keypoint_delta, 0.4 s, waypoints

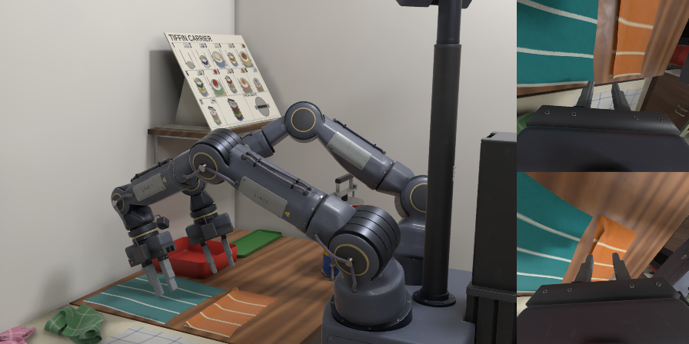R -87 536 1592, 33 93 -14, 94 -33 6, 35. L -211 547 1459, 38 90 -21, 79 -43 -43, 33. Base. Camera 625, 0 18 98, 100 -1 0

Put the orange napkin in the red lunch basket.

R525483466463501491471519529 L496484487487512507474506515 B500500500
